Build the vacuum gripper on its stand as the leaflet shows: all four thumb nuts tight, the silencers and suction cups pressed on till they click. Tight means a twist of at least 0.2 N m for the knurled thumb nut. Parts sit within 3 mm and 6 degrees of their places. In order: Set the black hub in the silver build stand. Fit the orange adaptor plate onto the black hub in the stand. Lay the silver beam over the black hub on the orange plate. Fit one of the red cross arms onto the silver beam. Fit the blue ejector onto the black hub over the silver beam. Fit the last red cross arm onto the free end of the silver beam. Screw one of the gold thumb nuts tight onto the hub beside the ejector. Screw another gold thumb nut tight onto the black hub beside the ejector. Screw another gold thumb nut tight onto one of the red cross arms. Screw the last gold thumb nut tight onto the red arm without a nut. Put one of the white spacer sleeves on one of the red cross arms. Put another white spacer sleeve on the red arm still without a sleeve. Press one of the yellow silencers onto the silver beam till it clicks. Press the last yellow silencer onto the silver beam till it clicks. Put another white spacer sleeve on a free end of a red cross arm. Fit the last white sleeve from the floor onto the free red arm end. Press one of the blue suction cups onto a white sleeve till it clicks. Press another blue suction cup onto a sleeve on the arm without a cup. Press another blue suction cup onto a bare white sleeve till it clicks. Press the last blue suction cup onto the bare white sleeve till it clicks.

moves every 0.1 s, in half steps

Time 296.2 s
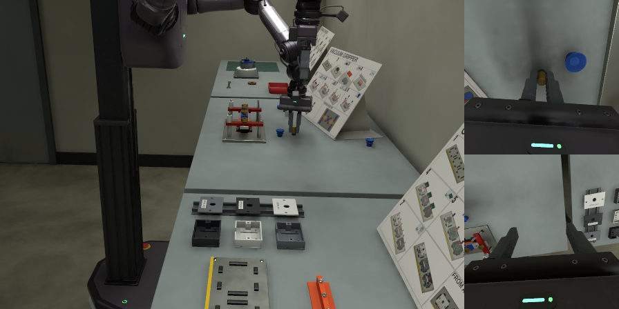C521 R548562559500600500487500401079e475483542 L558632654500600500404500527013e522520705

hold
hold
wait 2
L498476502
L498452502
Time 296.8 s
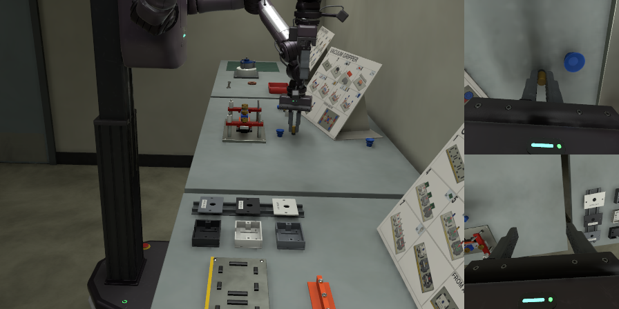C521 R548562559500600500487500401079e475483542 L558630654500600500404500527012e522519706

L498442502
R497498503 L495444505
L486454509500498500500
L471468516498496500500
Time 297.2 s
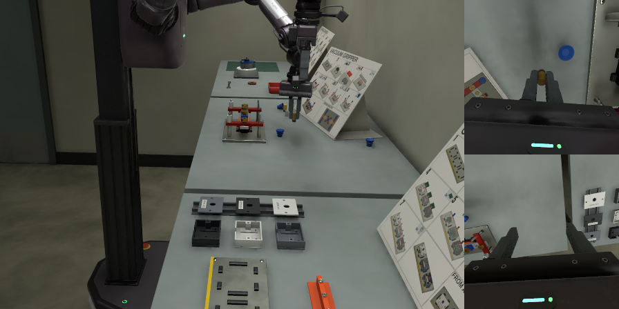C521 R548562559500600500487500401079e475483542 L557619655500600500403500526012e520511709

L450474533498496500500
L430474548500496500500
L419478560500496500500
L414482567500496500500
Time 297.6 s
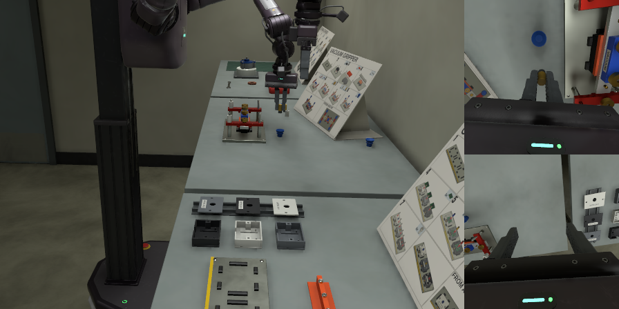C521 R548562560500600500487500401079e475483542 L544613664501600499403501523012e517506724

L412484566500496502500
L410486558500496502500e470484560
L410490540500496502500
L414494520500496502500
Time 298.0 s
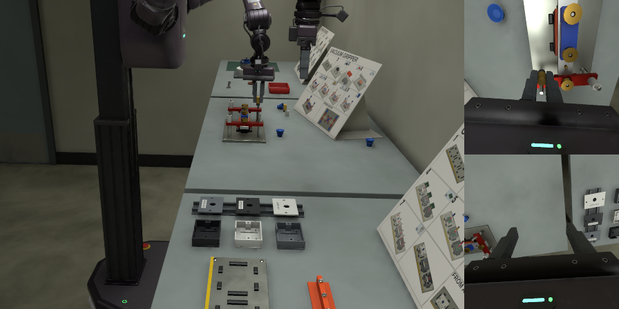C521 R548562560500600500487500401079e475483542 L524611676500600499402500520012e510503739

L436506508502496500500
L462516502
L482514502
hold
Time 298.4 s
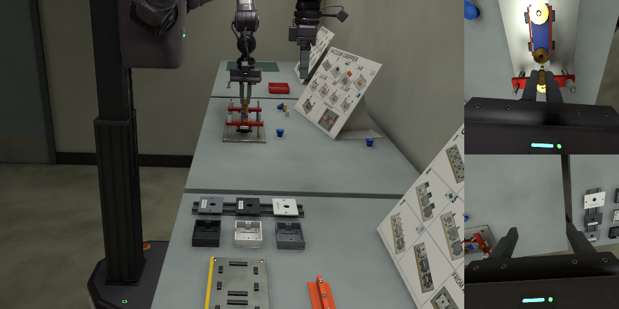C521 R548562559500600500487500401079e475483542 L515613677501600500402501518012e510504740

hold
hold
L496510501
L496520501
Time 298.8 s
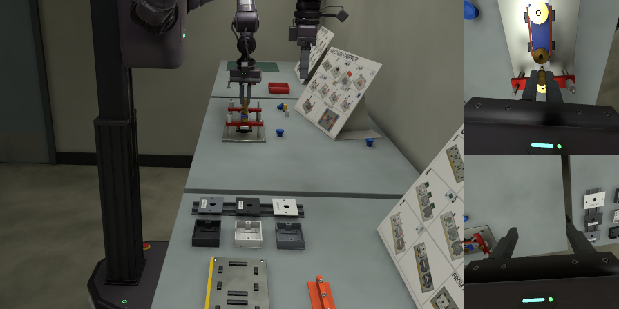C521 R548561560500600500487500401079e475483542 L514614677500600500402500518012e511505740

L498518500
L498512500
L498512502
L498510502
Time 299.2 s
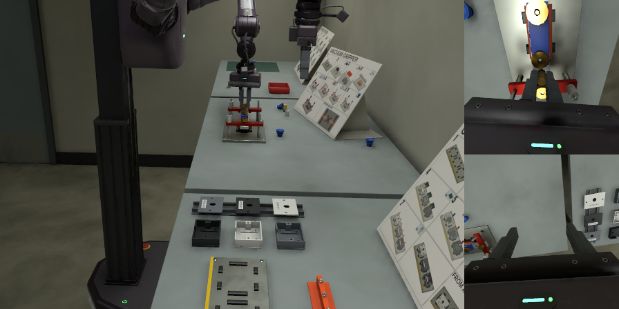C521 R548562559500600500487500401079e475483542 L514617677500600500402500518012e512507739

hold
hold
L496500501
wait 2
L498502502
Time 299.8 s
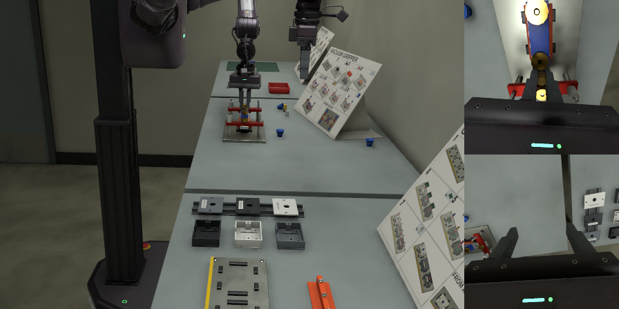C521 R548562560500600500487500401079e475483542 L514618677500600500402500518012e512508739

L498506502
L498510500
L498512500
L498512500
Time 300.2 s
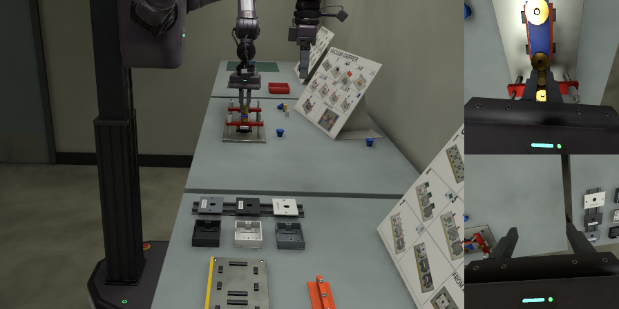C521 R548561560500600500487500401079e475483542 L514619677500600500402500518012e513508738

hold
L498506500
L498502500
L498498500
L498494500
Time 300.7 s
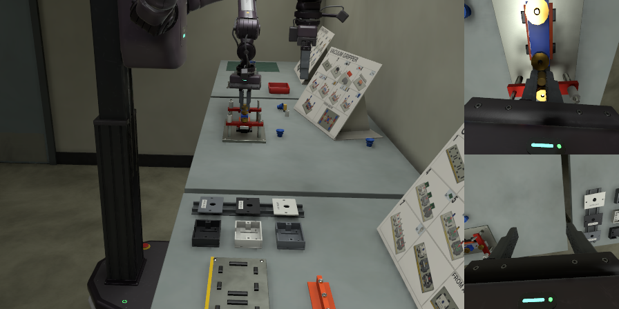C521 R548562560500600500487500401079e475483542 L514619677500600500402500518012e512508738

L498492500
hold
hold
L498494502498500500500
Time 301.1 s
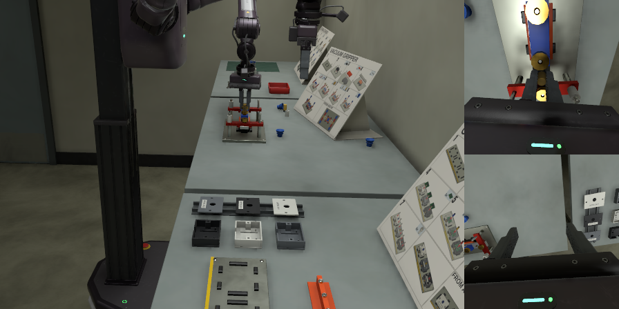C521 R548562559500600500487500401079e475483542 L514618677500600500402500518012e512508738

hold
hold
L498498502
L498500502498500500511
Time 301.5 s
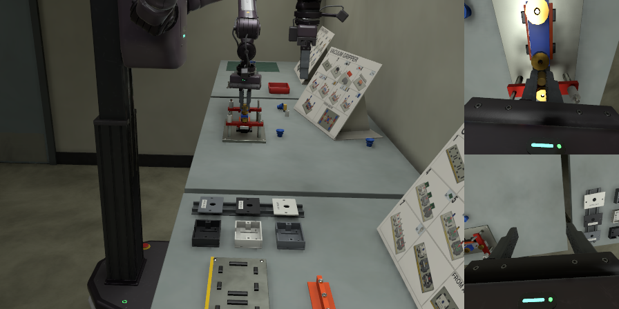C521 R548562559500600500487500401079e475483542 L514619677500600500402500518012e512508739

L496500501
hold
hold
L498496502
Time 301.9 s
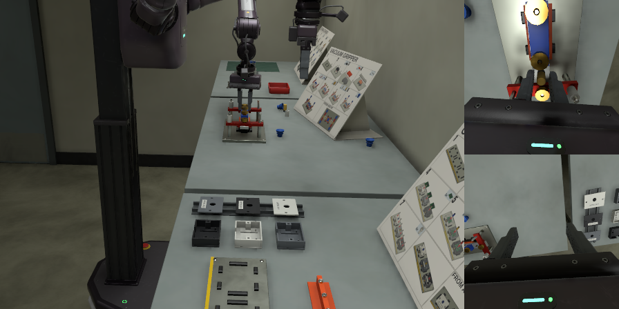C521 R548562560500600500487500401079e475483542 L514618677500600499402500518023e512508739

L498480502
L498462502500498500500
L502458508
L508462519500496500503e480474521
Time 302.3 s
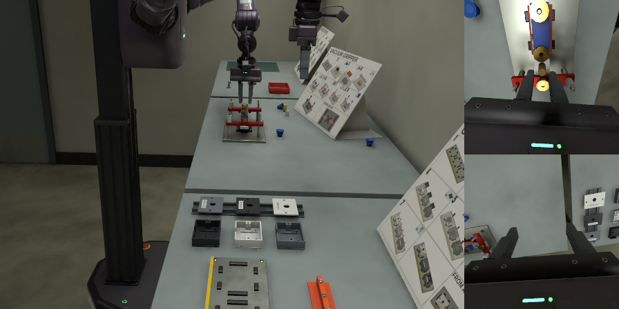C521 R548562559500600500487500401079e475483542 L515611678500600499401500517023e510504741

L523464540500494500500
L539470559500492500505
L555486574500490500500
L562502581500488500500e468526552
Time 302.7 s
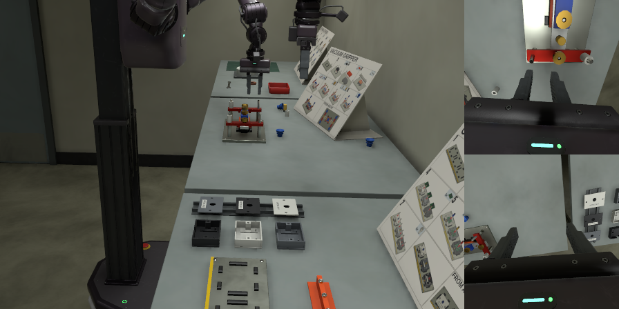C521 R548561560500600500487500401079e475483542 L525606691500600499401500510028e502502752

L565514582502488500500e477534544
L567520582502488500500e482528532
L569520581500488498500e485532526
L567518582500490500503e492532518
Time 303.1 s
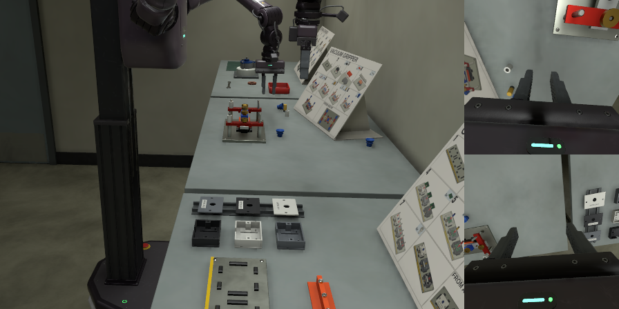C521 R548562560500600500487500401079e475483542 L540611709500600499400500501028e497509760

L565516582502490500500e499518506
L566516580502490498500e504516501
L561518575500492498500
L553520564500492500500
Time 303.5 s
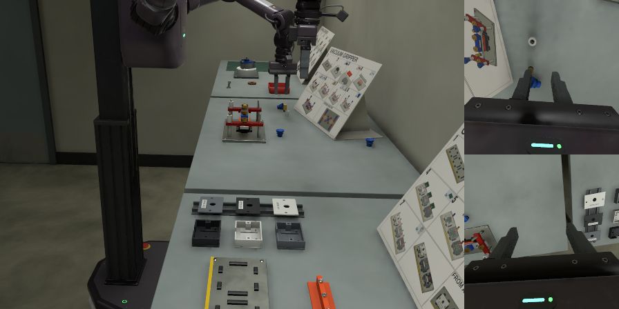C521 R548561560500600500487500401079e475483542 L555615727499600499400499494031e496513762

L538522545e518522488
L520522528502496498500e509526496
L507512513e507520496
hold
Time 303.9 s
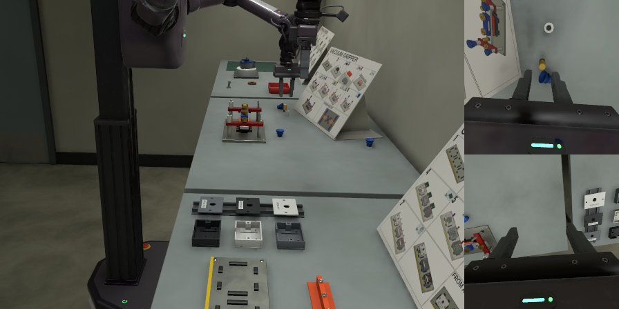C521 R548561560500600500487500401079e475483542 L559619732500600499400500492031e498517761

hold
hold
hold
hold
hold
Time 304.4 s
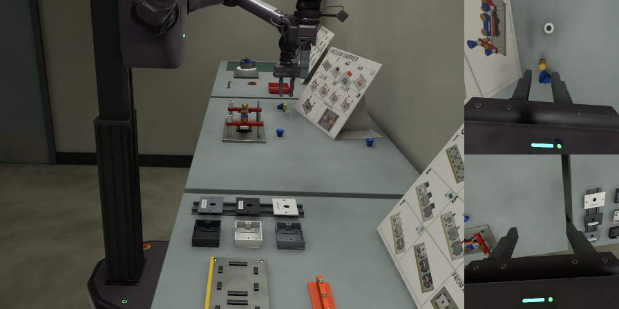C521 R548562560500600500487500401079e475483542 L559619732500600500400500492031e498517761

L500498498
hold
hold
hold
L494518499
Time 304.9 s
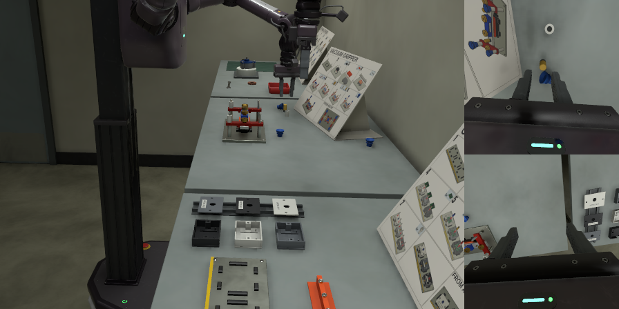C521 R548561560500600500487500401079e475483542 L560619732500600500400500492031e498517761

L494536499
L494544499
L498540498500500500500
L498536498
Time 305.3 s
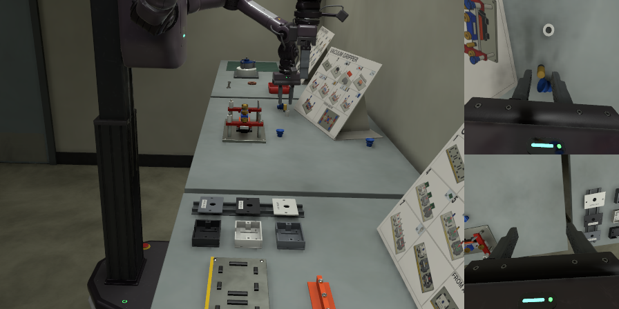C521 R548561560500600500487500401079e475483542 L559628731500600500400500492031e500521760

L498532500
L498518500
hold
hold
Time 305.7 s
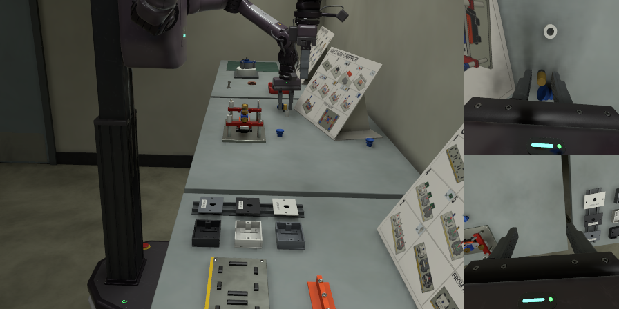C521 R548561560500600500487500401079e475483542 L559632731500600500400500492031e501524759

L496498501500500500469
hold
hold
hold
hold
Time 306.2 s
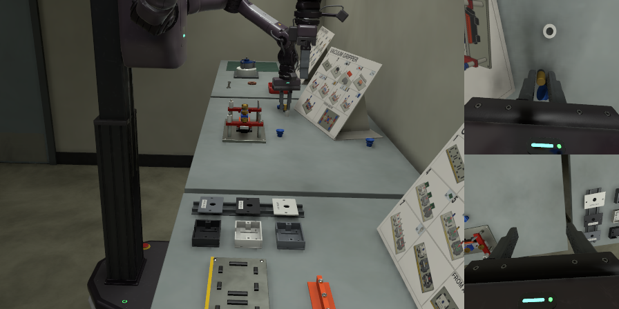C521 R548561560500600500487500401079e475483542 L559632732500600500400500492013e501523759

hold
hold
hold
L498478500
L498456500
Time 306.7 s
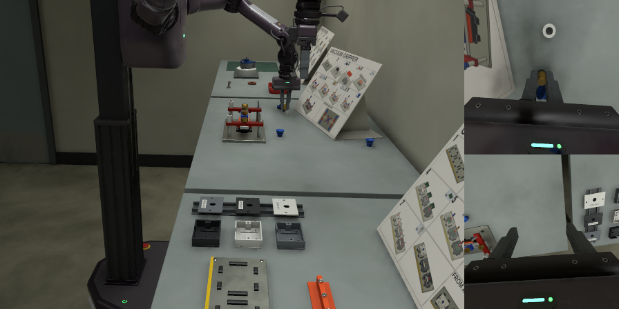C521 R548562560500600500487500401079e475483542 L559631732500600500400500492012e500523759

L498444498
L496446499
L495458495
L493474487
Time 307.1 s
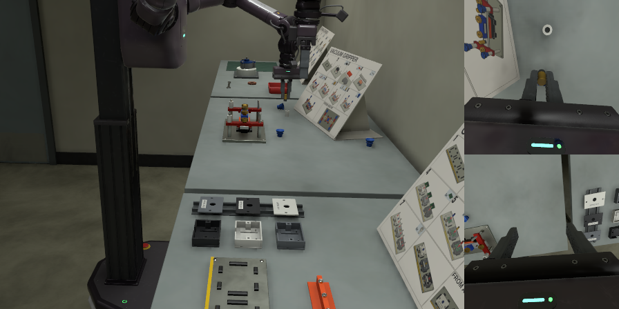C521 R548561560500600500487500401079e475483542 L558620731500600500400500492012e498518761

L485480466
L474480446500498500500
L465478430
L459476415e518488480
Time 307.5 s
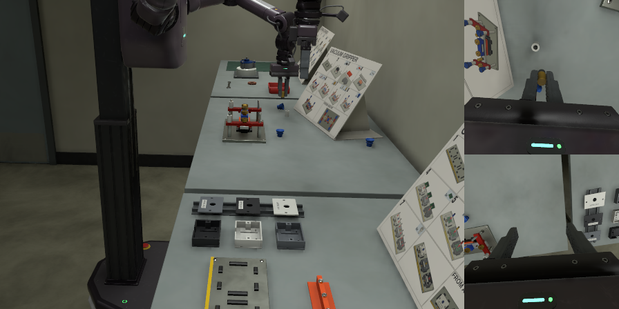C521 R548562560500600500487500401079e475483542 L554615720500600500400500491012e498517761

L456476409e521484475
L456478407
L456480407
L456480407498498500500
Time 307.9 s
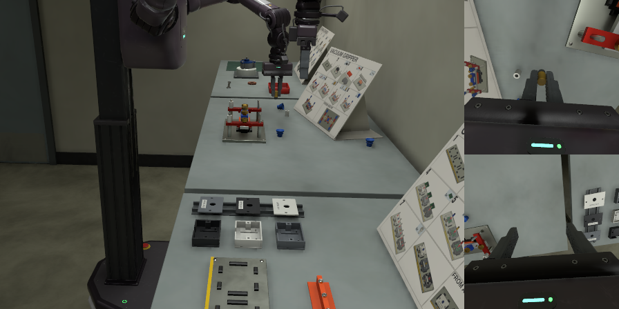C521 R548561560500600500487500401079e475483542 L544611700500600500400500491012e503514755

L456482407
L456482407e537490445
L454482408e536470431
L452484410e532470430
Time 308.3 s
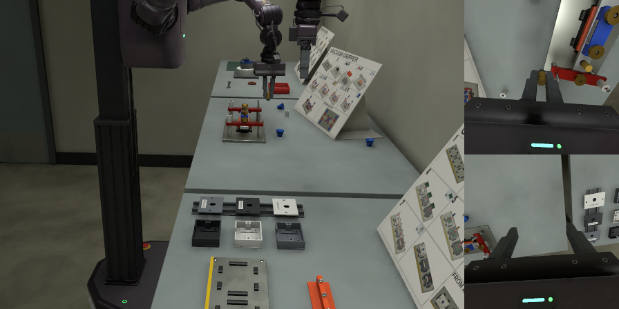C521 R548561560500600500487500401079e475483542 L535607679500600500400500490012e511510743

L449486413
L445488414
L439494417e524488423
L439500423e517478419
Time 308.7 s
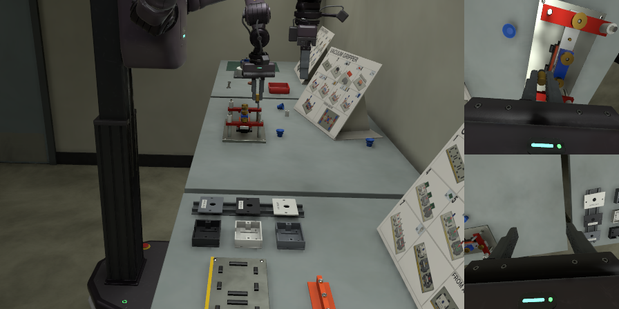C521 R548562559500600500487500401079e475483542 L523605659500600500401500490012e517507727

L445512434
L456526448500498500500
L473534469
L487532488
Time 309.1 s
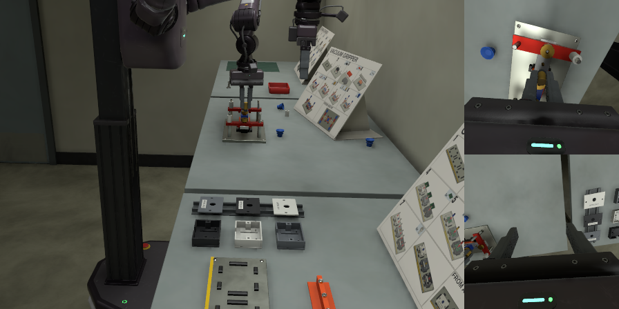C521 R548562559500600500487500401079e475483542 L514610647500600500401500489012e520509714

L496518499498500500500
hold
L499500504
hold
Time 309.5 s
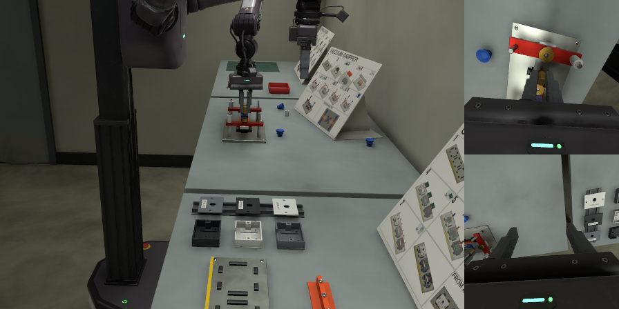C521 R548562560500600500487500401079e475483542 L513612647500600499401500489012e520511713

hold
hold
hold
hold
hold
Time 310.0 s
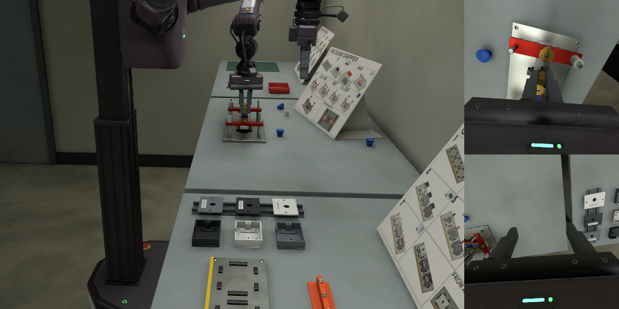C521 R548562559500600500487500401079e475483542 L513612647500600500401500489012e520511713

L497510505
L497522505
L497522505
L498514502
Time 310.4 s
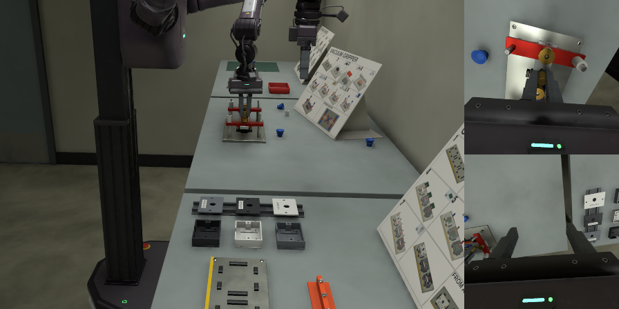C521 R548562559500600500487500401079e475483542 L513617647500600500401500489012e521513713

L498512502
L497510503
L497508505
hold
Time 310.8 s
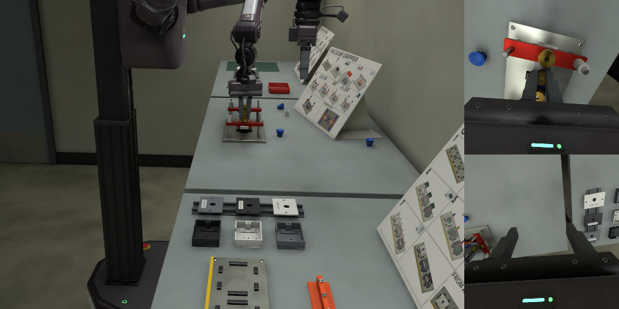C521 R548562559500600500487500401079e475483542 L513618647500600499401500489012e521514713

L499500504
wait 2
L499502504
L499506504
L499510504
L499514504
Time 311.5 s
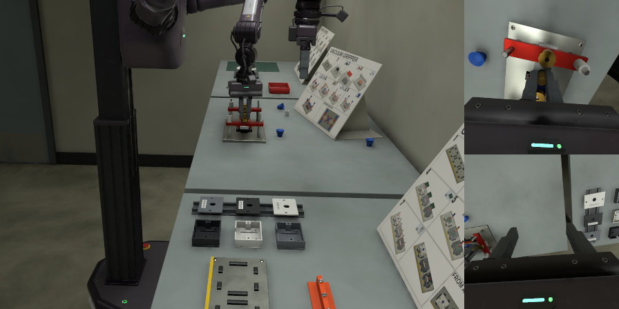C521 R548561559500600500487500401079e475483542 L513619647500600499401500489012e521515713

hold
hold
L499508504
L499502504
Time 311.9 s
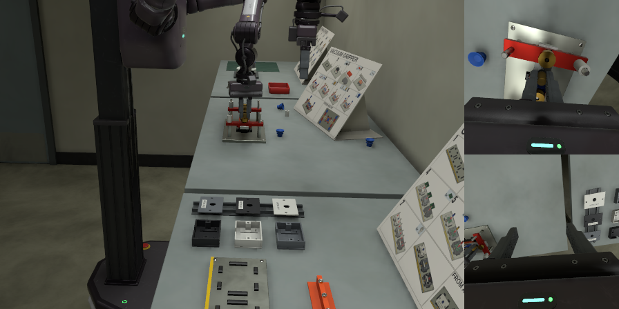C521 R548562559500600500487500401079e475483542 L513619647500600499401500489012e521515712

L499498504
L499494504
hold
hold
L497496505
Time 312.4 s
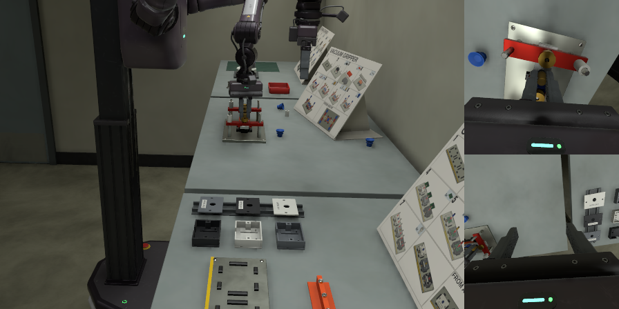C521 R548562559500600500487500401079e475483542 L513619647500600499401500489012e521515713

L497500505500500500511
hold
hold
hold
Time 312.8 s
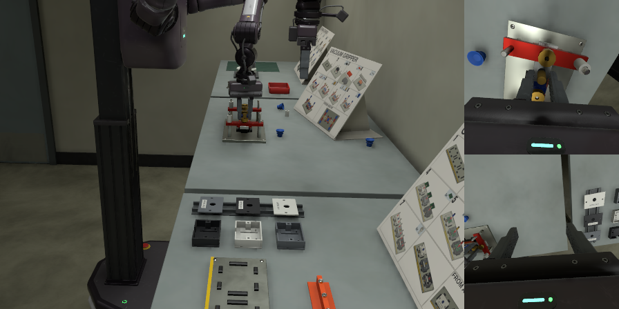C521 R548561560500600500487500401079e475483542 L513619648500600499401500489023e521515713

L500496500
L500478500
L498462502
L500462508
